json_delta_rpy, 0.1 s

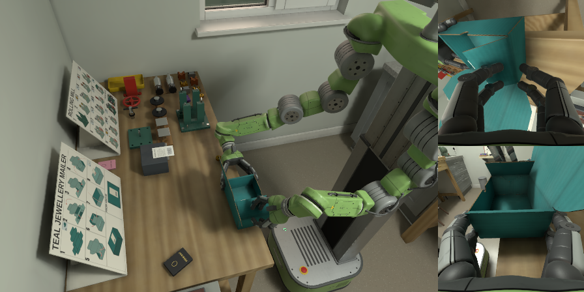R 509 -89 896, 0 96 -29, 100 0 0, 126, tips 18 -72 147, 18 71 147, -18 70 148, -18 -70 148. L 505 101 957, 40 -44 -80, 20 90 -39, 26, tips 18 21 147, 18 -21 146, -18 -21 146, -18 21 146. Base. Camera 822 594 1893, -21 -66 -72, -96 26 4

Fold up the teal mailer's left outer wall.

{"right": {"grip": 0.87, "thumb": {"thumb_x": 0.0, "thumb_y": 2.1, "thumb_z": 1.1}, "index": {"index_x": 0.0, "index_y": -2.7, "index_z": 1.0}, "middle": {"middle_x": 0.0, "middle_y": -2.0, "middle_z": 1.0}, "ring": {"ring_x": 0.0, "ring_y": 2.1, "ring_z": 0.0}}, "left": {"position": {"x": -1.1, "y": -2.4, "z": -1.1}, "rotation": {"roll": 2.5, "pitch": -1.8, "yaw": 1.9}, "grip": 0.27}}
